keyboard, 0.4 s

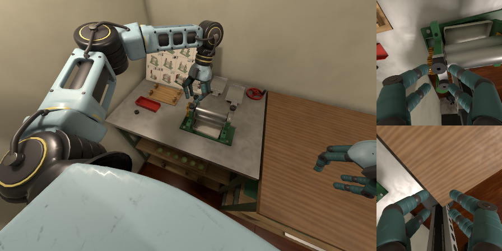R 384 346 81, 0 100 0, 52 0 -86, 32, tips 19 -24 131, 19 24 131, -19 24 131, -19 -25 131. L 27 379 401, -18 95 -27, 82 0 -57, 30, tips 19 23 131, 19 -24 131, -19 -23 131, -19 23 131. Base. Head 29 56. Camera 561, 0 83 56, 100 0 0

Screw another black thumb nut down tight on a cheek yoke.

R> x1 L> d13 w1 q50 x1
